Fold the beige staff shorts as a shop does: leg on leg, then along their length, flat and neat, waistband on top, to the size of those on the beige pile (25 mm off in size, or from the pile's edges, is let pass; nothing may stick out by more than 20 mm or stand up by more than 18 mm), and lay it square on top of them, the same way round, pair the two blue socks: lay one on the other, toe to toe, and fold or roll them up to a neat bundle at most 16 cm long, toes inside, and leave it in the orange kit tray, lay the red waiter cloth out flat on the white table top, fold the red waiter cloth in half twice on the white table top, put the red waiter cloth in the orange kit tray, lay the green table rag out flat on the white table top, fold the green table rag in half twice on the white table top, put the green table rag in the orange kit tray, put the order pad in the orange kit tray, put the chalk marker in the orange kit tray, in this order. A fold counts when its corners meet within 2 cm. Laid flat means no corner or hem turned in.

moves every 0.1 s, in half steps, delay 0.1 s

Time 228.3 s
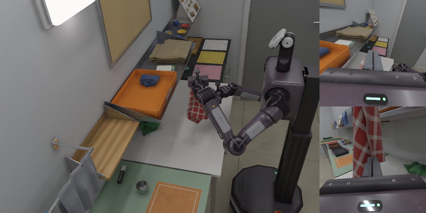C537 R542774612420500440440500580002e667803653 L534711606505510599600500495002e570758503

hold
hold
hold
hold
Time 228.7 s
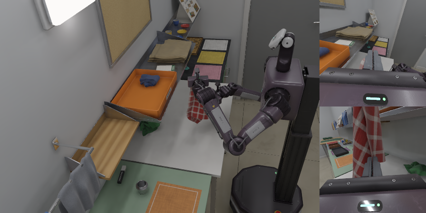C537 R542774612420500440440500580002e667803653 L534711606505510599600500495002e570758503

hold
hold
hold
hold
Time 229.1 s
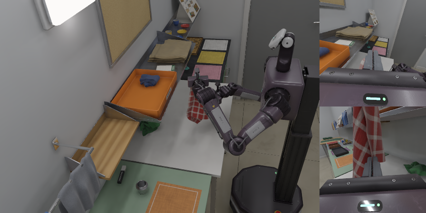C537 R542774612420500440440500580002e667803653 L534711606505510599600500495002e570758503

hold
hold
hold
hold
